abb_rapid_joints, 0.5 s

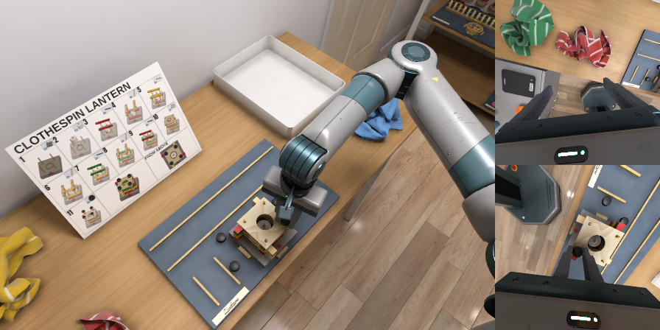R joints 94 58 -95 129 -90 87 -12, 470 -282 117, 0 0 -100, 99 -13 0, 26. L joints 111 35 -97 80 -74 98 -135, 677 244 304, 0 0 -100, 0 -100 0, 128. Torso joints 725. Base. Camera 444 99 898, 18 -52 -83, -93 -37 3
T_ROB_R: MoveAbsJ [93.7,58.4,-95.1,128.9,-89.9,87.1,-12.2], vmax, fine, tool0;
T_ROB_R: g_MoveTo 26.0;
T_ROB_L: MoveAbsJ [111.3,35.0,-97.4,80.2,-73.8,97.7,-134.7], vmax, fine, tool0;
T_ROB_L: g_MoveTo 128.0;
Set_torso [725.4];
Set_base [0.0,0.0,0.0];

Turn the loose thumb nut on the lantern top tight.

T_ROB_R: MoveAbsJ [92.6,58.4,-94.4,128.8,-90.5,87.3,47.7], vmax, fine, tool0;
T_ROB_R: g_MoveTo 0.0;
T_ROB_L: MoveAbsJ [111.1,35.1,-97.5,80.5,-73.9,97.4,-134.6], vmax, fine, tool0;
Set_torso [728.5];
